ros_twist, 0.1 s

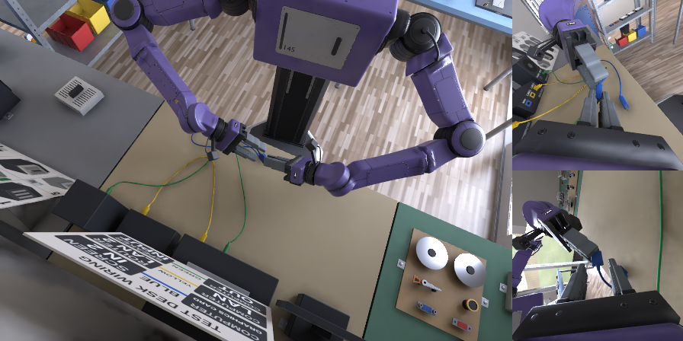R 386 -67 98, -3 87 -49, 38 -44 -81, 40. L 402 -23 94, -16 -91 -38, -75 37 -55, 11. Base. Camera 777 -4 869, -39 -6 -92, -29 96 6

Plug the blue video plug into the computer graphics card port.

right_twist: {linear: {x: 0.000, y: 0.016, z: -0.008}, angular: {x: 0.00, y: 0.00, z: 0.00}}
right_gripper: {position: 0.040}
left_twist: {linear: {x: 0.000, y: 0.000, z: 0.000}, angular: {x: 0.00, y: 0.00, z: 0.00}}
left_gripper: {position: 0.000}
cmd_vel: {linear: {x: 0.000, y: 0.000}, angular: {z: 0.00}}
